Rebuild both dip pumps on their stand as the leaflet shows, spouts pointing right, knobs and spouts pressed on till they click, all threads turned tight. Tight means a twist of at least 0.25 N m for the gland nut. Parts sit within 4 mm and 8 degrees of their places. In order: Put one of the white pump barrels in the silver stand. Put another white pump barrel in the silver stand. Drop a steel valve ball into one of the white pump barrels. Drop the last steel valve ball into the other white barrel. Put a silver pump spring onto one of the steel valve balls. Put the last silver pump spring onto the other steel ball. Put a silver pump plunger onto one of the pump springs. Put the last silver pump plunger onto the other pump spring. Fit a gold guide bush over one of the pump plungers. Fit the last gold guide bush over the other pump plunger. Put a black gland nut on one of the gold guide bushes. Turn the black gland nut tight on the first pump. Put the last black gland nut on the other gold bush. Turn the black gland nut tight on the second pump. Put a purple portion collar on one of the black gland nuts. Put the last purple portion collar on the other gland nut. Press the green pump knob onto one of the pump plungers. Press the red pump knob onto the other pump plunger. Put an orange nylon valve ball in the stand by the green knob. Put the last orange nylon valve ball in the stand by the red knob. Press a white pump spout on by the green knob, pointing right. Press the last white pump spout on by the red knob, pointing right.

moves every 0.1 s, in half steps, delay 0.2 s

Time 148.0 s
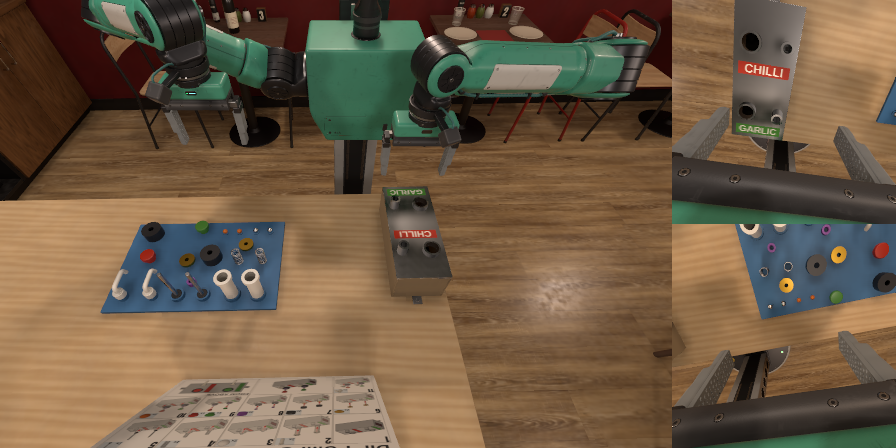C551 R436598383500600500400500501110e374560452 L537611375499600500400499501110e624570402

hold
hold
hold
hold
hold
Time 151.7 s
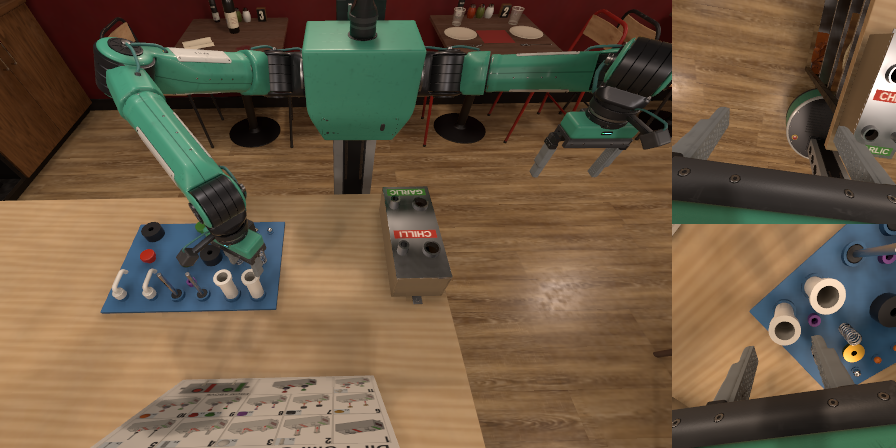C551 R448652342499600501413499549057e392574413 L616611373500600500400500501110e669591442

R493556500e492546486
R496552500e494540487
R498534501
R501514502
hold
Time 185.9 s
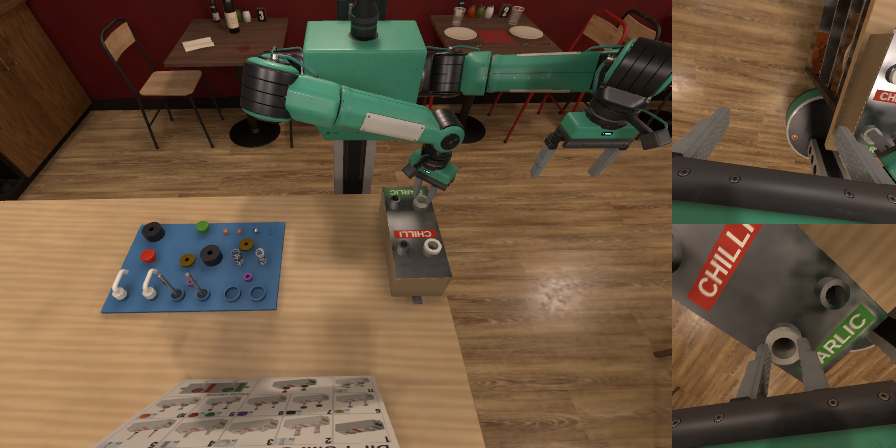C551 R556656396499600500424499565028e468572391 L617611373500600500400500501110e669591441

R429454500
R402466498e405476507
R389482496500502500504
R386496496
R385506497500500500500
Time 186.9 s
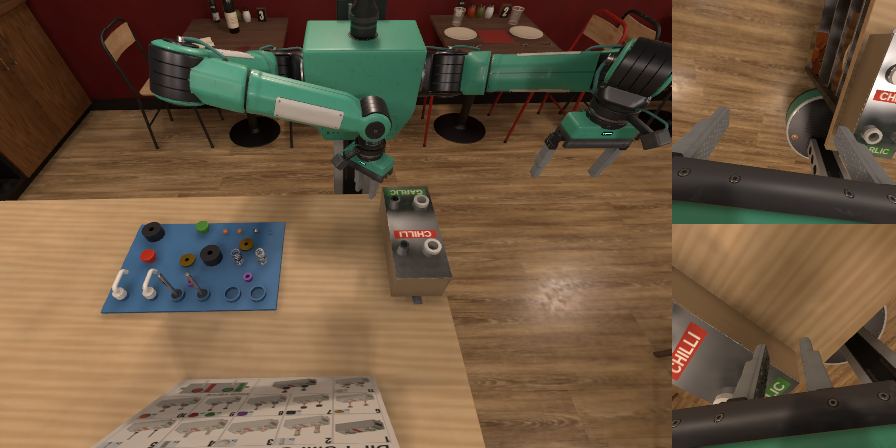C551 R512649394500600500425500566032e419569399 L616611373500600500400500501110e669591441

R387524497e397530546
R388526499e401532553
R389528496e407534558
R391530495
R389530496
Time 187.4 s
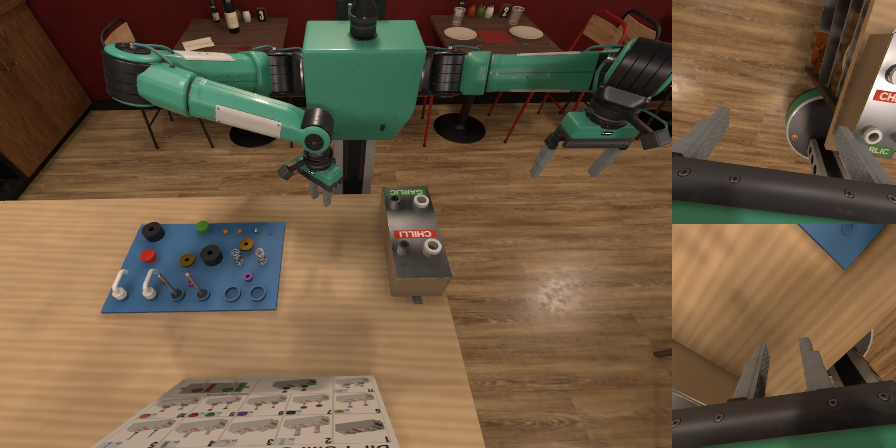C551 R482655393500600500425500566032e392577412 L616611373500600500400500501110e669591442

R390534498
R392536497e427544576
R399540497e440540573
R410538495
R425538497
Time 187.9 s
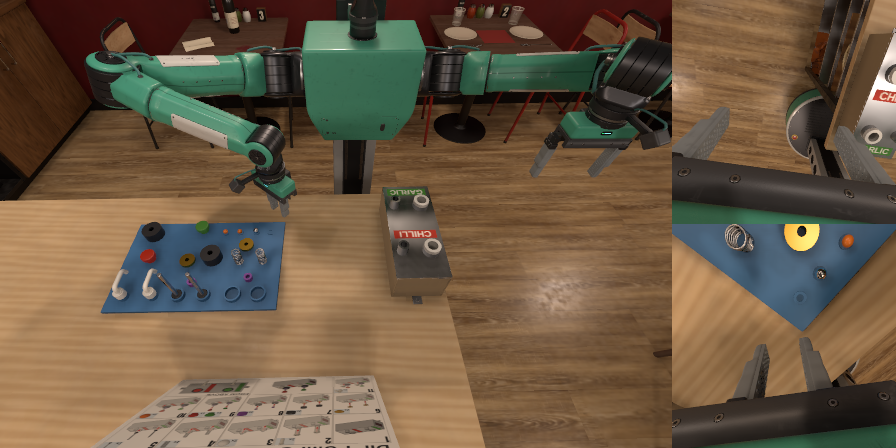C551 R454665392500600500425500566032e371589432 L616611373500600500400500501110e669591441

R442536498
R465530501
R481522500
R493512500
R498504501
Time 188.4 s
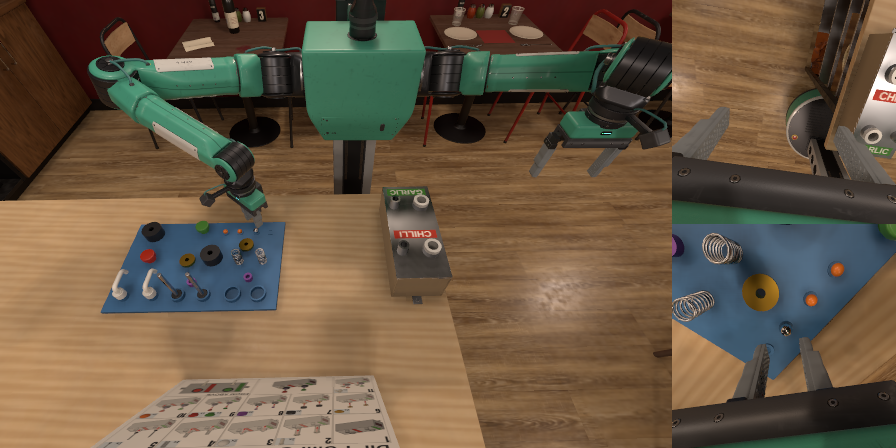C551 R439674392500600500425500566032e364596442 L616611373500600500400500501110e669591441

hold
hold
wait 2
R503498501
hold
hold
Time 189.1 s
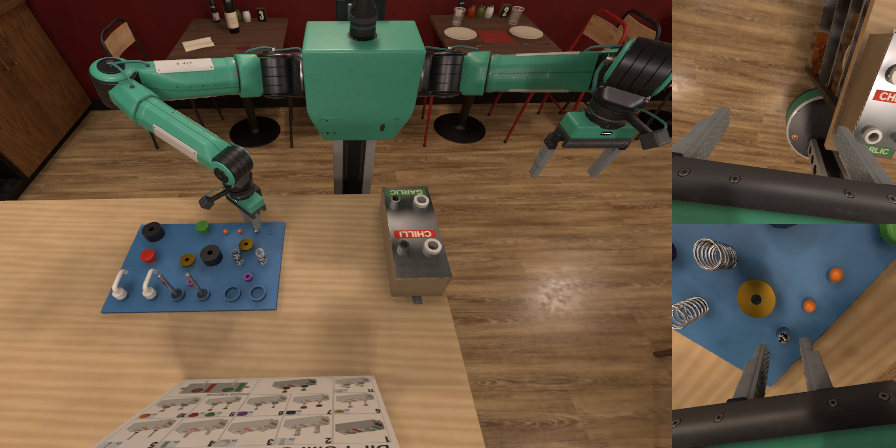C551 R438675391500600500425500566032e364596442 L616611373500600500400500501110e669591441

hold
R499514503
R499532503
R499542503
R500538500
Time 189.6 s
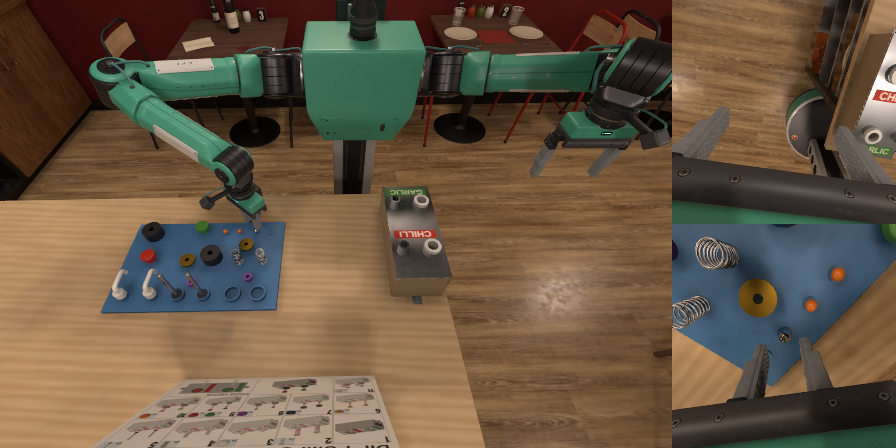C551 R439677391500600500425500566032e365597441 L616611373500600500400500501110e669591441

R501526502
R501512502e498516497
R499504503
hold
hold
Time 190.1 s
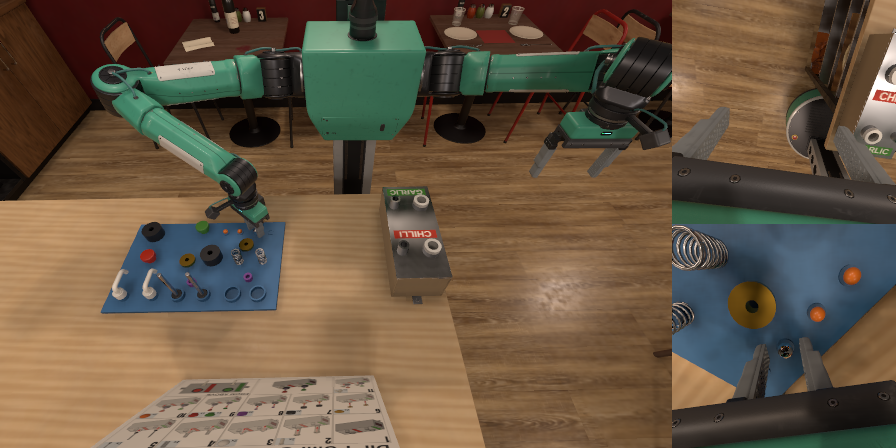C551 R439684391500600500425500566032e365601439 L616611373500600500400500501110e669591441

R501498502500500500468
hold
hold
hold
R499496503
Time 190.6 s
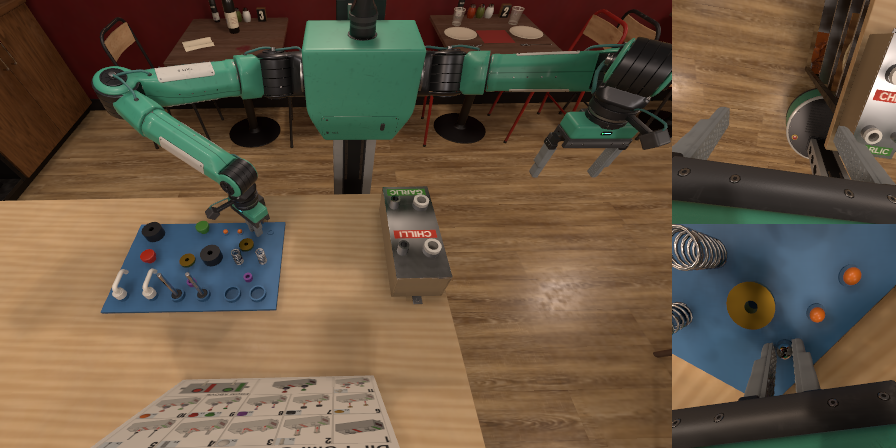C551 R439685391500600500425500566014e365601439 L616611373500600500400500501110e669591441

R499482503
R503464501
R523444495
R546432490
R569432483e538456441
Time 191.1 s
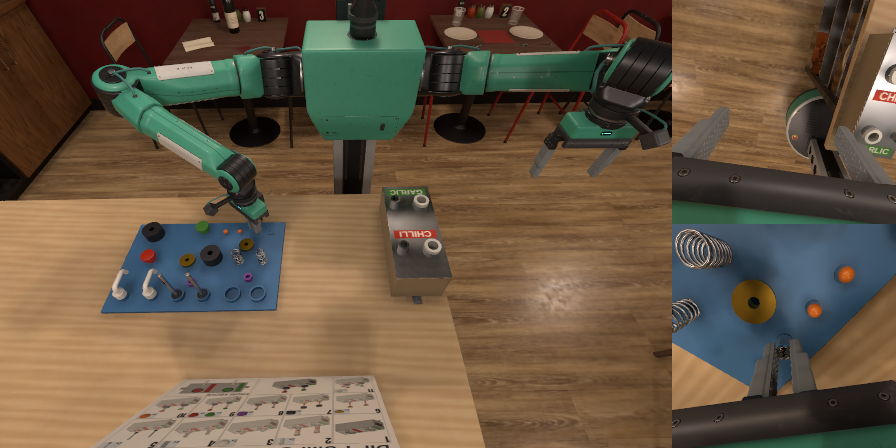C551 R441678391500600500425500566013e365599439 L616611373500600500400500501110e669591441

R585440477e554452424
R594450477e566456416
R598456476e571460418
R598460476e579462422
R601464477
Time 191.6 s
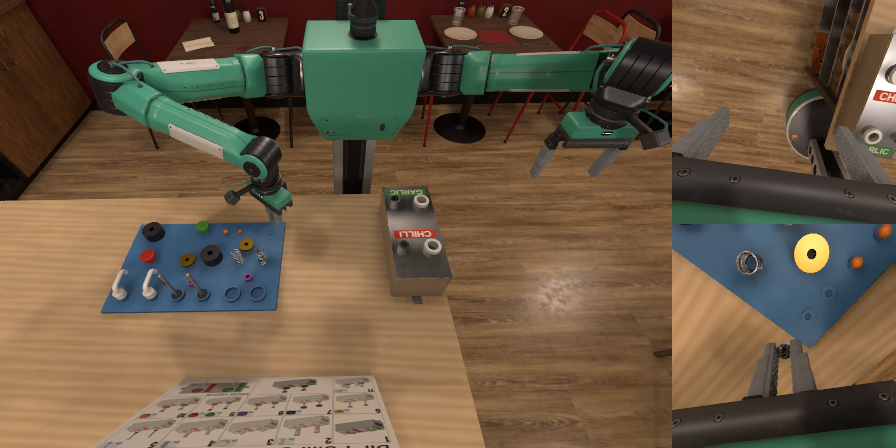C551 R462664385499600500425499566013e380588420 L616611372500600500400500501110e669591441

R601466477
R600470475
R602472474e589478442
R602474474e595478448
R602474474e595484452
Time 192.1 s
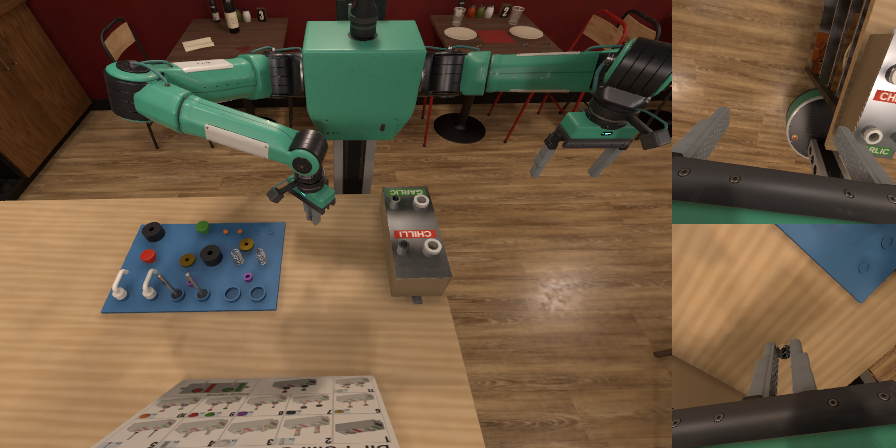C551 R489655378499600500425499566013e402580403 L616611372500600500400500501110e669591441

R602476474e596490457
R603478476e599492462
R603482476e600496468
R602482474e601500472
R602484474e601504477
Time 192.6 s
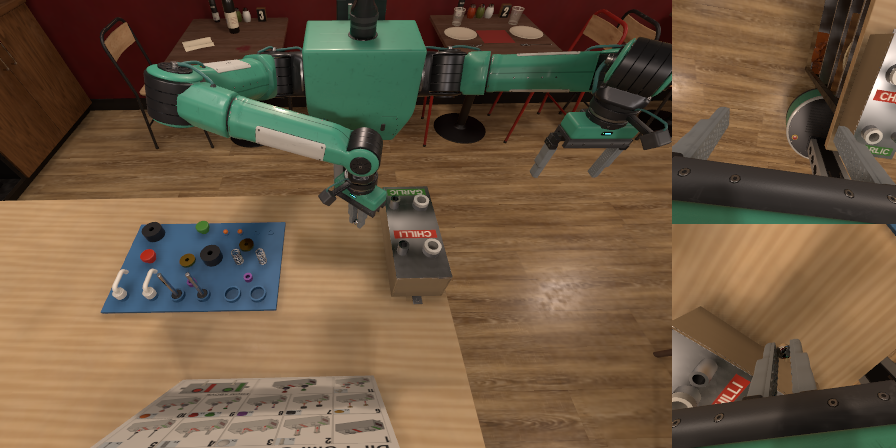C551 R516650370499600500425499566013e428577392 L617611373500600500400500501110e669591441

R602486474e603508480
R602492474e602512486
R596494476e601514491
R588498478e594518495
R574504482e579520498
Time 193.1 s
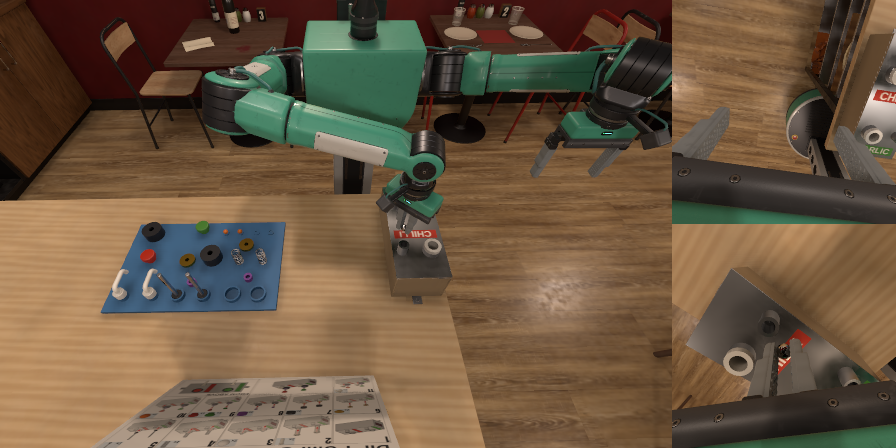C551 R543647363499600501425499566013e455578388 L617611372500600500400500501110e669591441

R557510486e564520500
R534514490
R518516496
R506510499
hold
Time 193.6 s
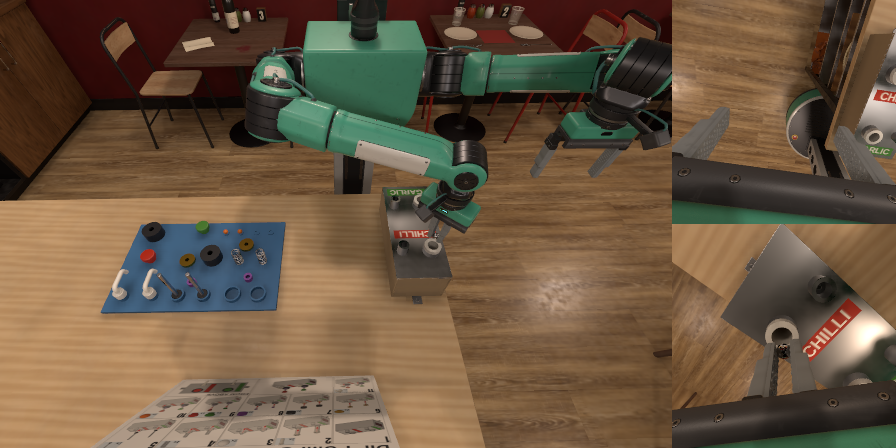C551 R557650359499600500425500566013e469582388 L617611373500600500400500501110e669591441

R497498502
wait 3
R497498502
R495498503
hold
hold
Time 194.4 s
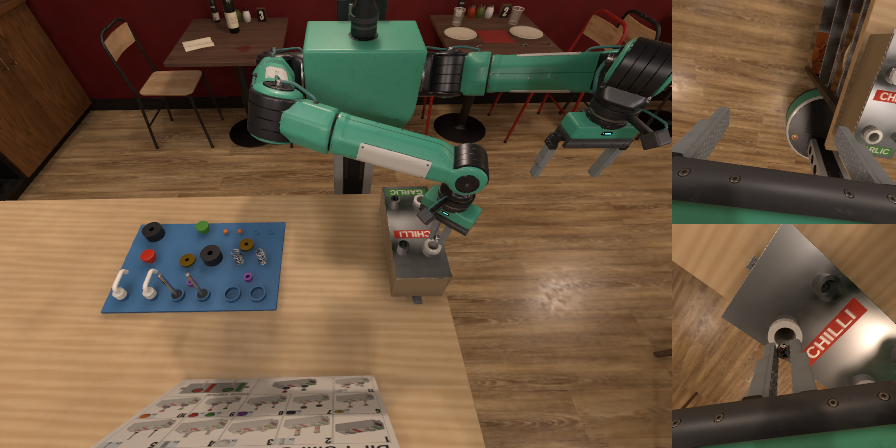C551 R557651359500600500425500566013e469583387 L617611373500600500400500501110e669591441

hold
R497508502
R497520502
R497526502
R497524502
R498514504
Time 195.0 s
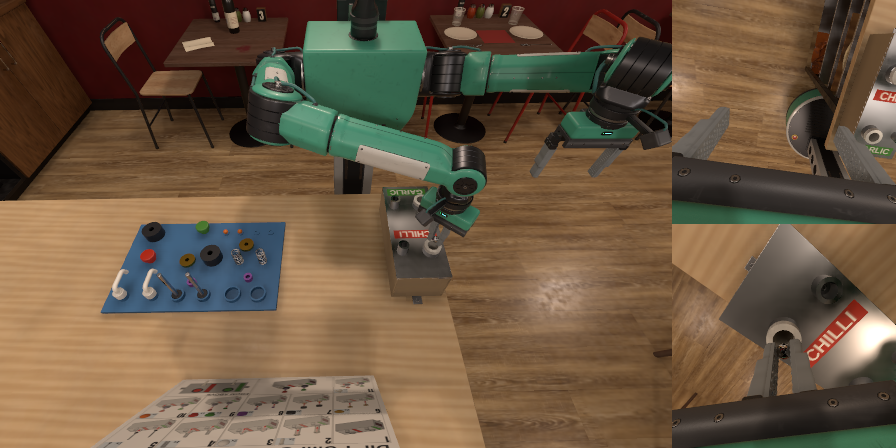C551 R557653359500600500425500566013e469584387 L617611373500600500400500501110e669591441

R498504504
hold
hold
R498498501500500500515
hold
hold
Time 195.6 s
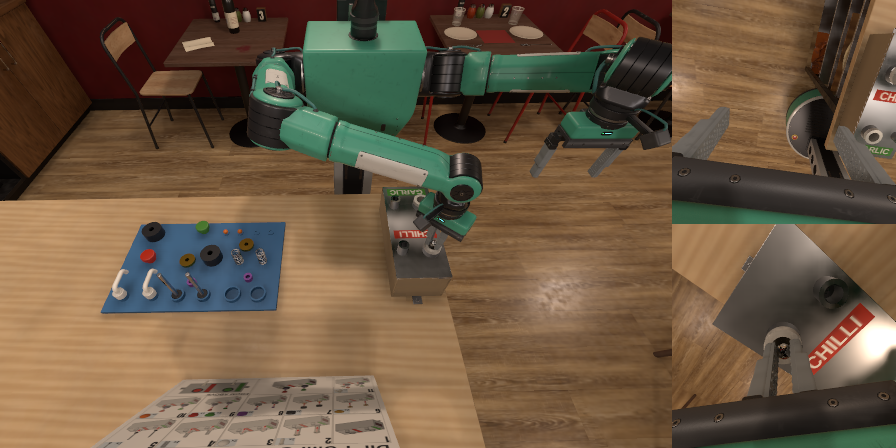C551 R556656359500600500425500566013e469586387 L616611373500600500400500501110e669591441

hold
R497494502
R495480503
R488466503
R455458504
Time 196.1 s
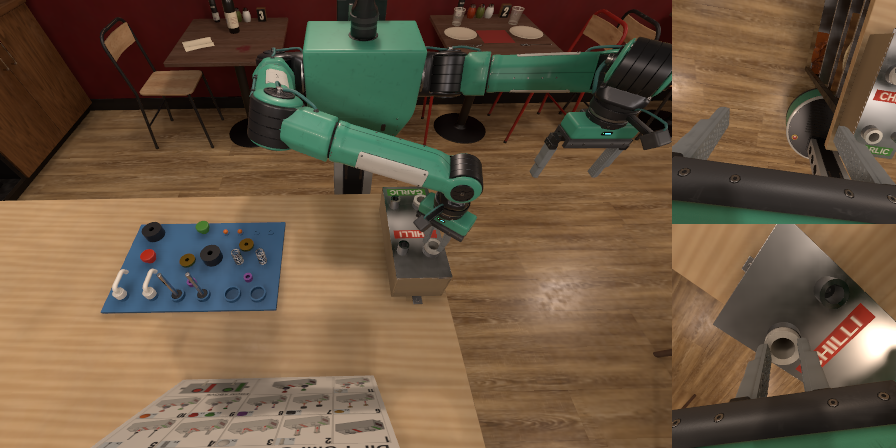C551 R556656359499600500425500566028e469585387 L617611373500600500400500501110e669591441

R419462506
R392470509
R383482509502500499512e392478509
R382490510e393484513
R383494509500500500500
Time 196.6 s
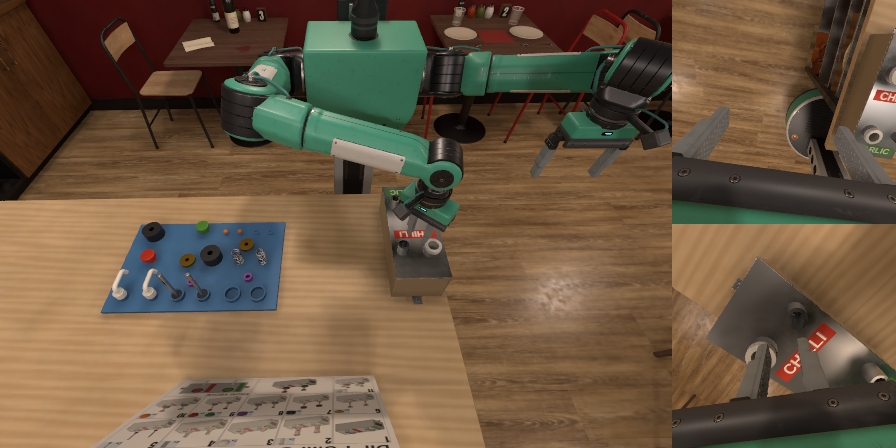C551 R539647360500600500425500566028e448578388 L616611373500600500400500501110e669591441

R383498509
R382500510
R382504510
R380508509e400508537
R383510509e406508542
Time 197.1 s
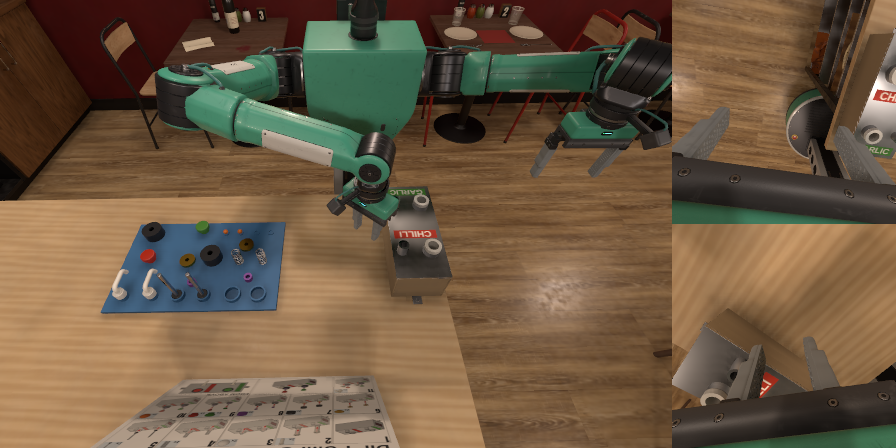C551 R509647362501600500425501566040e420578394 L617611373499600500400499501110e669591441

R383512509e408514546
R383516509e410522549
R385518508e414526551
R385524508e419526555
R388528509
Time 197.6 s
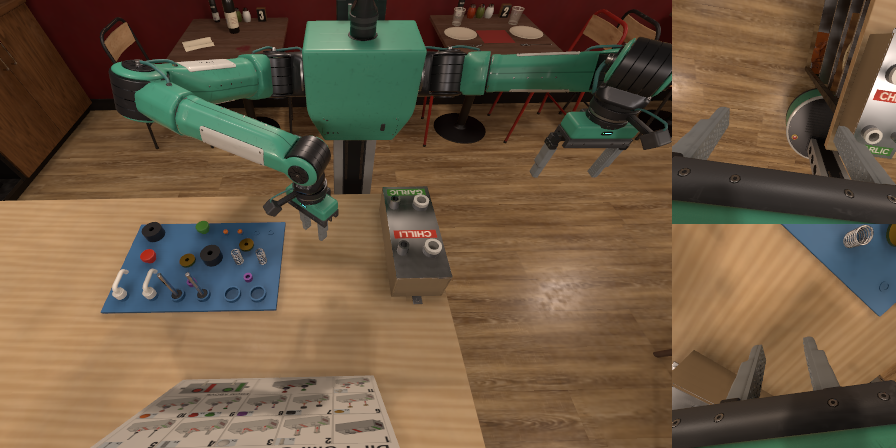C551 R479651364500600500425500566040e395582408 L617611373499600500400499501110e669591442

R395534509
R405538507
R426544506
R447542505
R470536505e487512513
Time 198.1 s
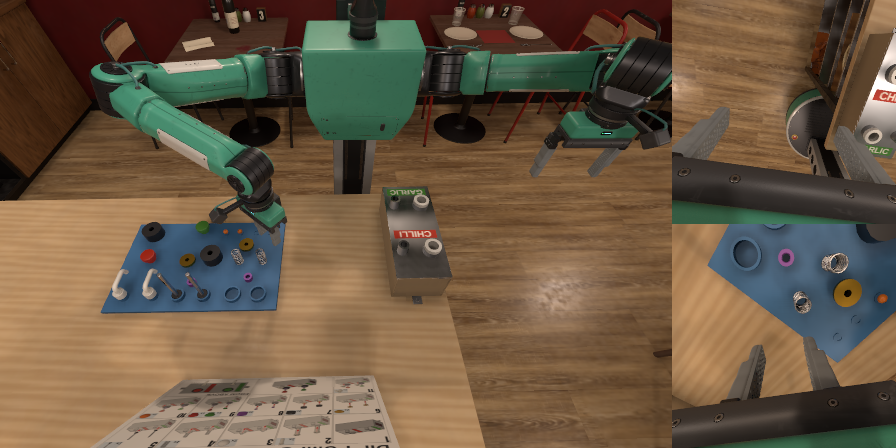C551 R452660366500600500425500566040e378591422 L616611373500600500400500501110e669591442

R486528504
R497514502
hold
hold
hold
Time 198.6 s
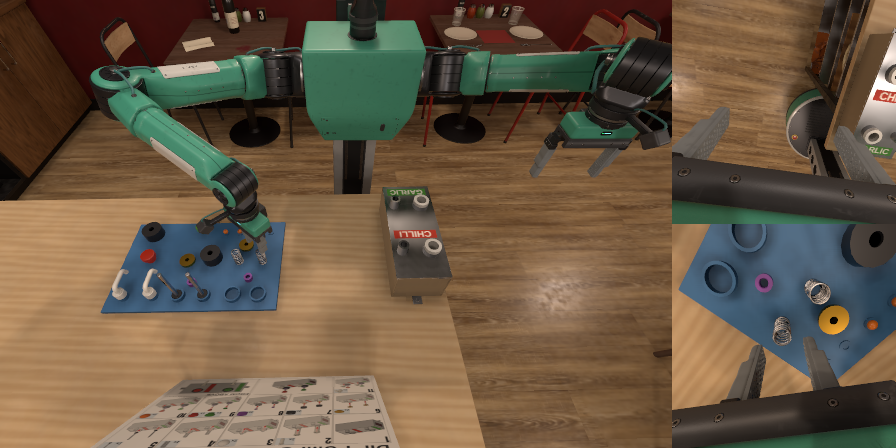C551 R447667367500600500425500566040e376593424 L616611373500600500400500501110e669591441

hold
R500498500
R503498501
hold
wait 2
R500516500
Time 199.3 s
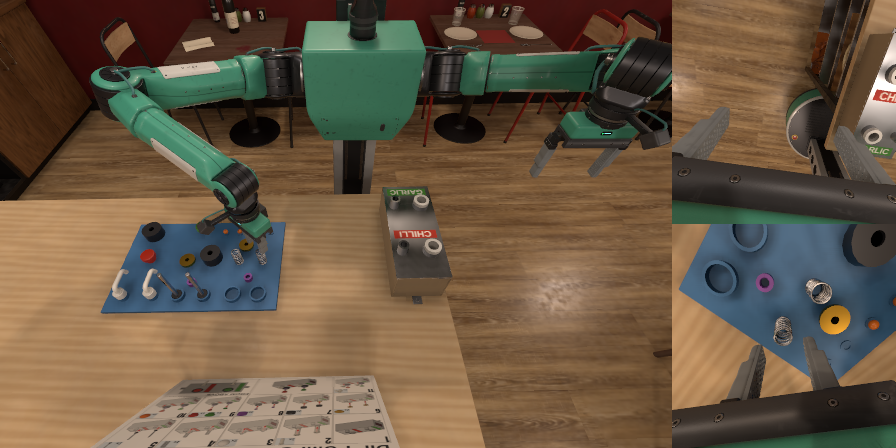C551 R447667367500600500425500566040e376593423 L616611373500600500400500501110e669591441

R501532497
R499542498
R500540500
R499526503
R499512503
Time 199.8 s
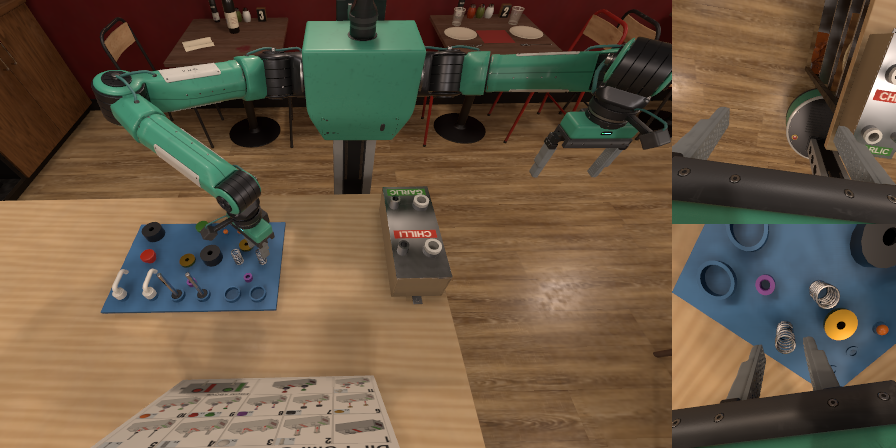C551 R447674366500600500425500566040e377596422 L616611372500600500400500501110e669591441

hold
hold
R499498503500500500460
hold
hold
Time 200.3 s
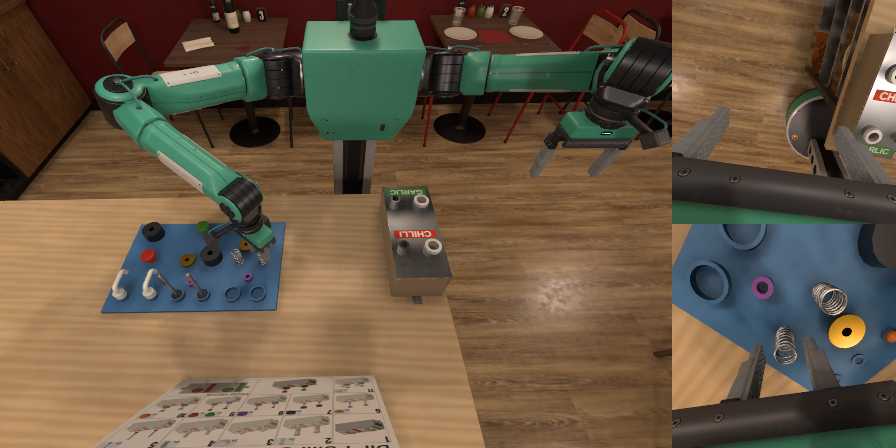C551 R447677366500600500425500566040e377597421 L616611373500600500400500501110e669591441

hold
R500496500
R500480500
R501460502
R510434505e501468506
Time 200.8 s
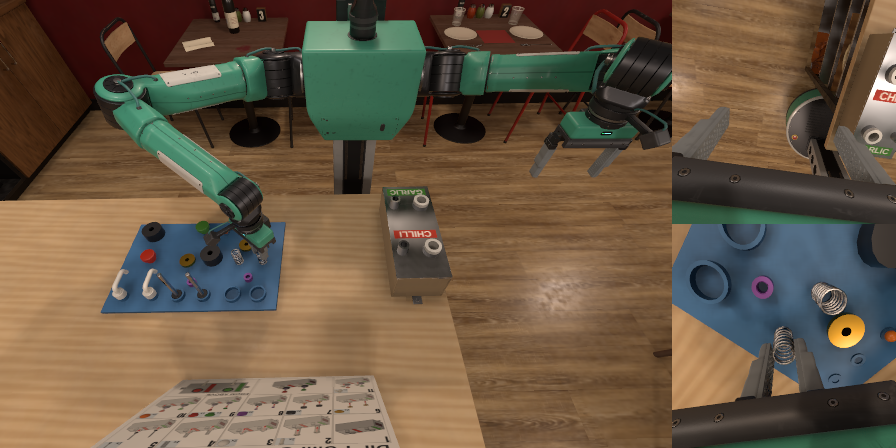C551 R447675366500600501425499566022e377596421 L616611373500600500400500501110e669591441

R525416510
R553416516
R577430525
R596444529
R602454531e559460451
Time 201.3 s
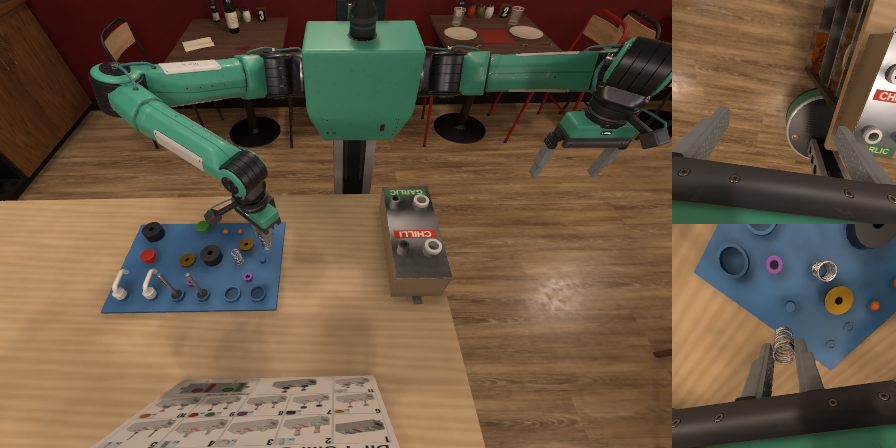C551 R457657369500600500425500566022e381588419 L616611373500600500400500501110e669591441

R605460531e570458449
R603464532
R603470532
R606472533
R607476532e590470455
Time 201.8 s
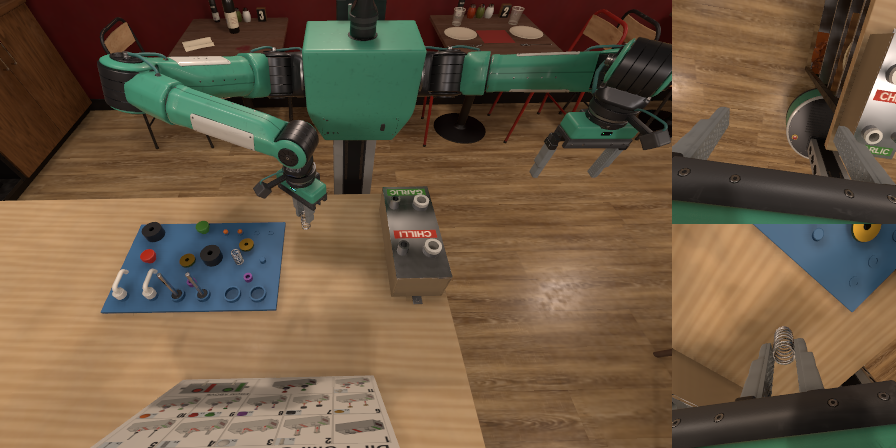C551 R484647376500600500425500566022e398578407 L616611373500600500400500501110e669591441

R607476532e593468460
R608478534e595474464
R607480535e600480468
R606486533e601482472
R607486532
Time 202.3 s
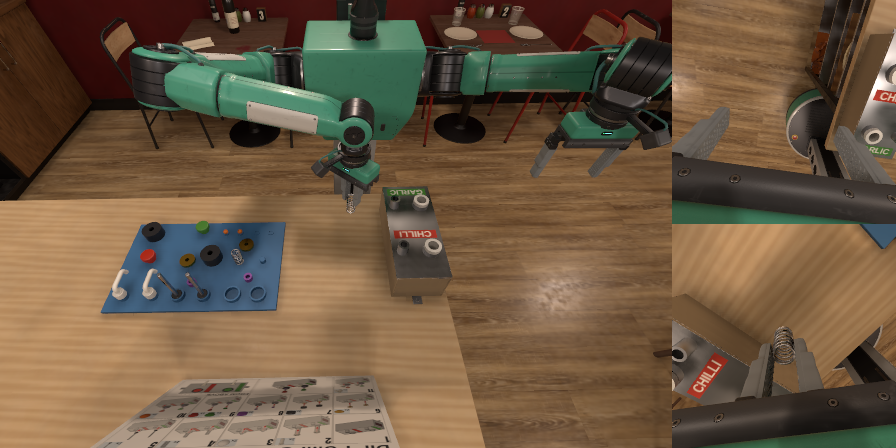C551 R513641384500600500425499566022e423570397 L617611373500600500400500501110e669591441

R606490533
R606494533
R603498532
R595502530e598498498
R577506525
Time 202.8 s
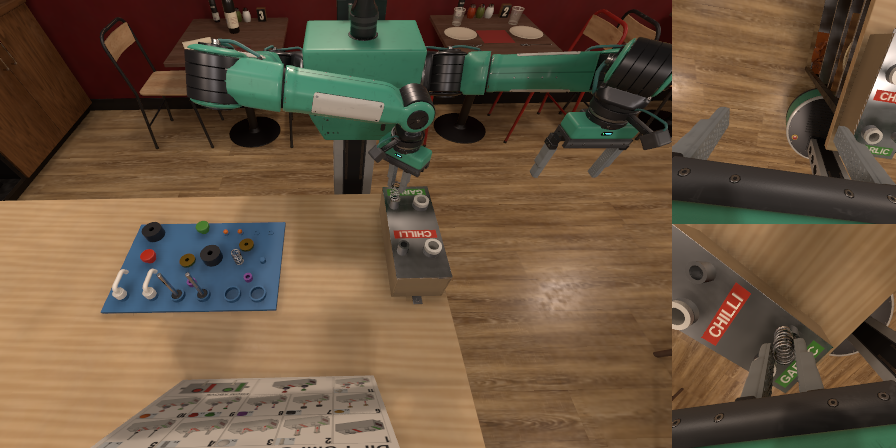C551 R541639392500600500425499566022e451568392 L617611373500600500400500501110e669591441

R559512519
R539516513
R521518508
R508510505
hold
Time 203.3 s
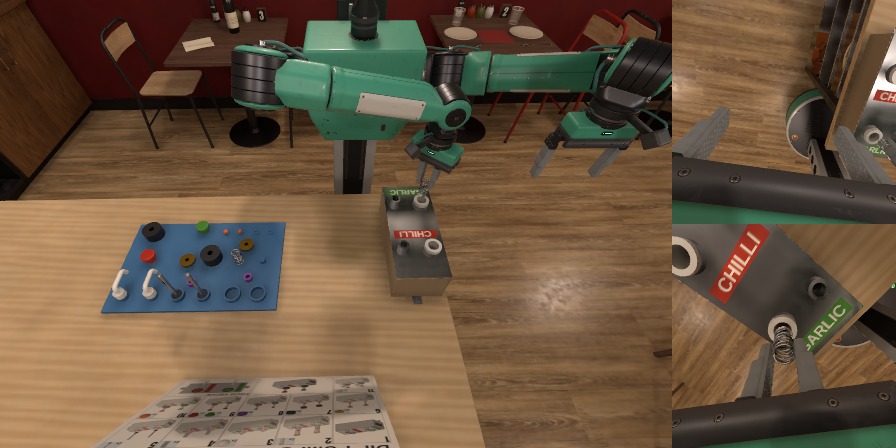C551 R556643396500600500425500566022e465569392 L617611373500600500400500501110e669591441

hold
R497498502
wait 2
R497500502
R494500501
hold
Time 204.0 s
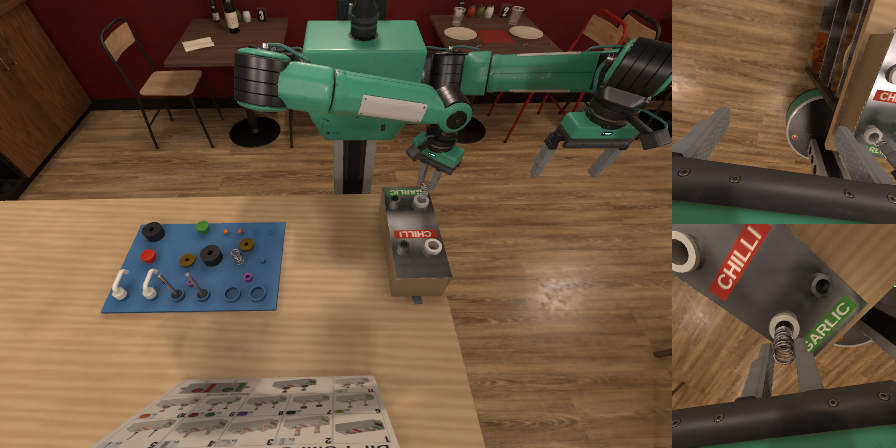C551 R556643396500600500425500566022e466569392 L617611373500600500400500501110e669591441

R497498502
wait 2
R499510503
R500522504
R500526504
R499520503
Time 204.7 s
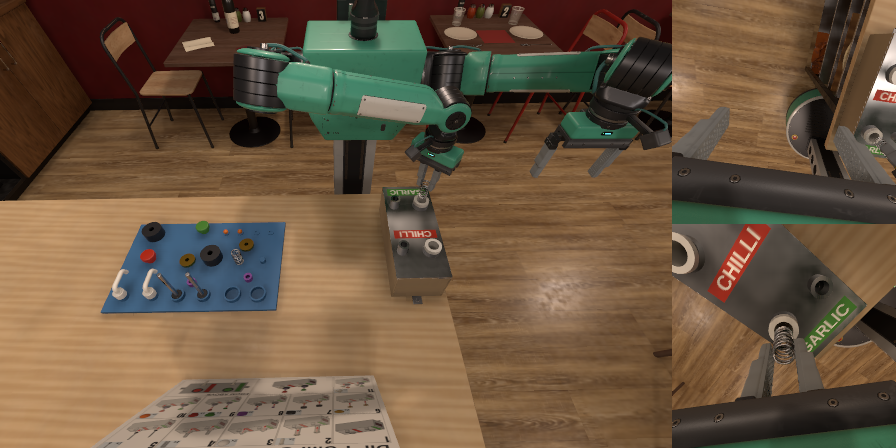C551 R556645396500600500425500566022e466570392 L617611373500600500400500501110e669591441

R497510502
R497502502
hold
hold
R498512501
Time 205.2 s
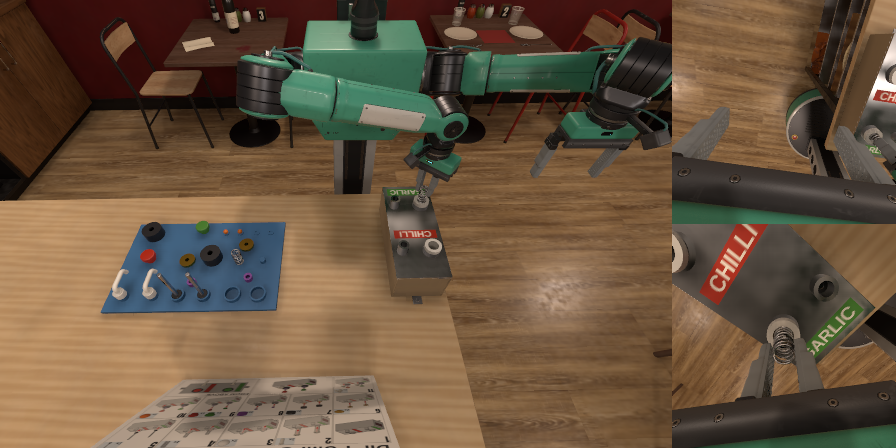C551 R556649396500600500425500566022e466572391 L616611373500600500400500501110e669591441

R498528501
R497536502
R497532502
R498518504
hold
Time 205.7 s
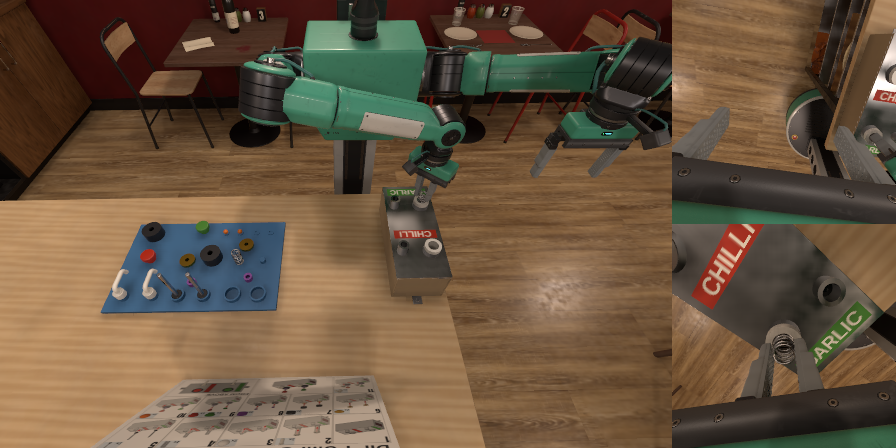C551 R556656396500600500425500566022e467575390 L617611372500600500400500501110e669591441

hold
R498498501
R498498501500500500514
hold
hold
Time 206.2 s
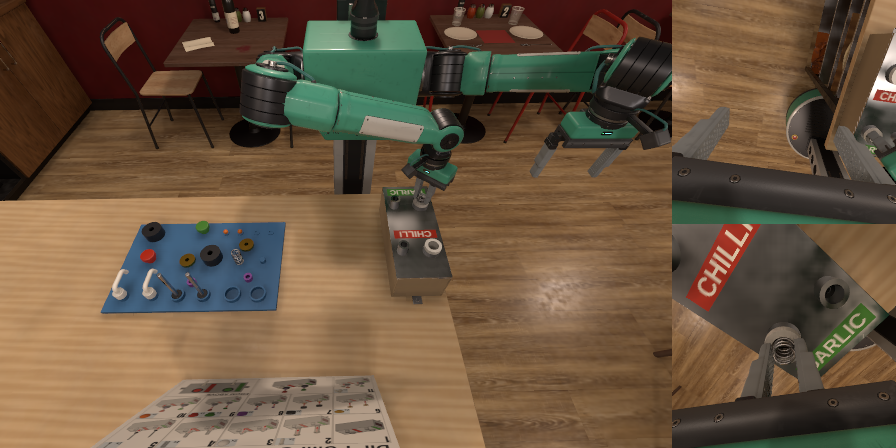C551 R556656396500600500425500566022e467576390 L616611373500600500400500501110e669591441

hold
R497496502
R497482502
R488466500
R460460492e461476506
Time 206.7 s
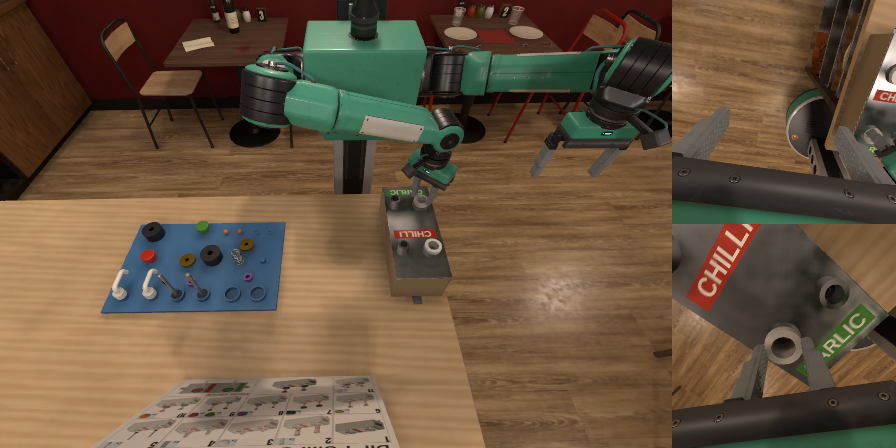C551 R556655396500600500425500566036e467575390 L617611372500600500400500501110e669591441

R426464483
R401472477
R391480476500500500504
R390488475
R391492476e396500515
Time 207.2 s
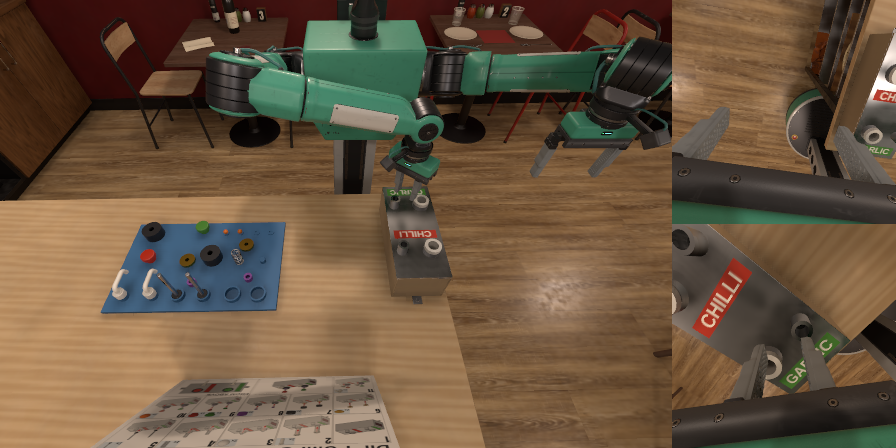C551 R538647392501600500425501566037e447570391 L616611372500600500400500501110e669591441

R391496476e396502523
R388498476e397508527
R388500476e398516529
R390500475e403516533
R390504475e406520538
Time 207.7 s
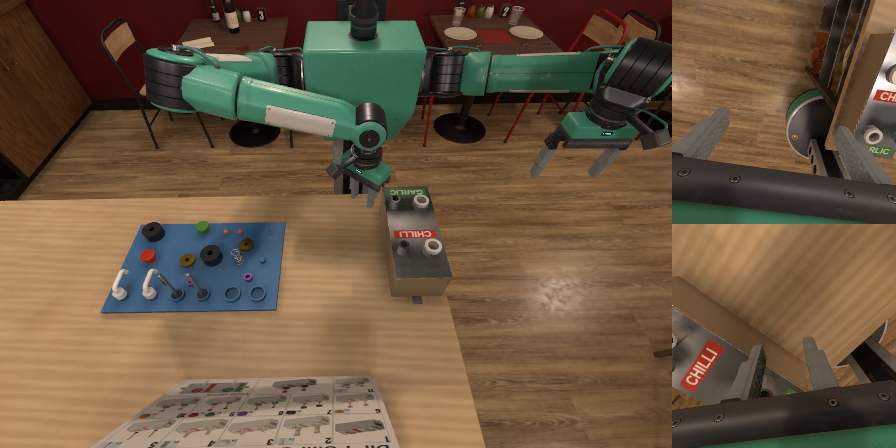C551 R509647385501600500424500566040e419572397 L616611373499600500400499501110e669591441

R391506476e409524543
R391508476e411526546
R391508476e418526549
R390510475e421528552
R390514475e427532553
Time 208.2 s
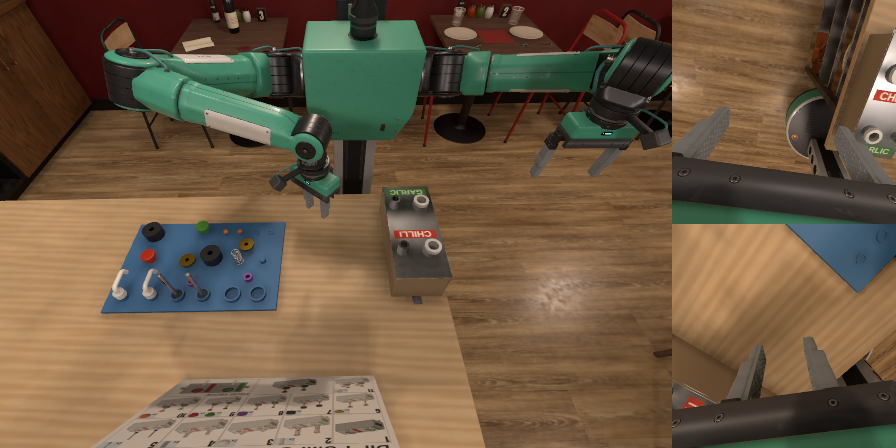C551 R481649379500600500424500566040e395578409 L616611373500600500400500501110e669591442

R392516475e434532553
R392518475e441532553
R392522475e446532553
R395526476e453534549
R404532478e459530544
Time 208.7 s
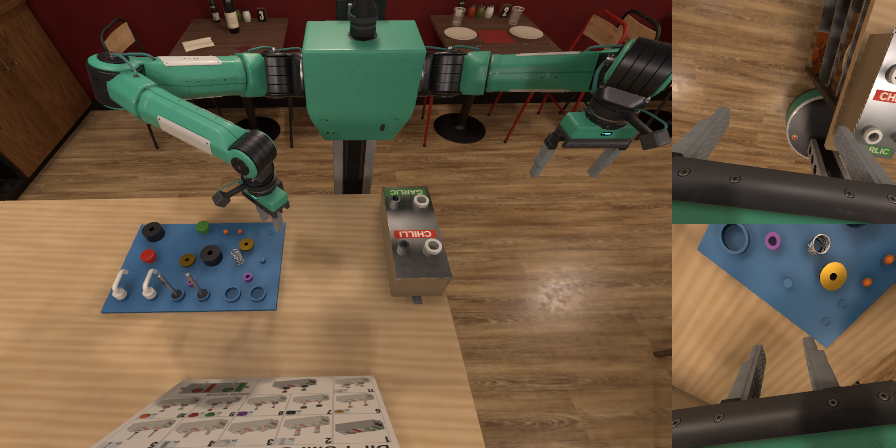C551 R453654372500600500424500566040e377586424 L616611373500600500400500501110e669591441

R415536480
R432538486
R450538489
R471534495
R486526500
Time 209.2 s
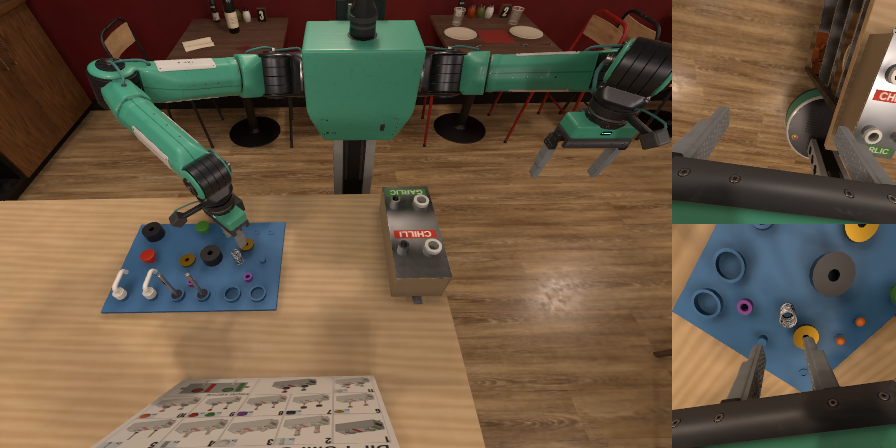C551 R432663367500600500425500566040e369594433 L616611373500600500400500501110e669591441

R497514502
hold
hold
hold
hold
hold
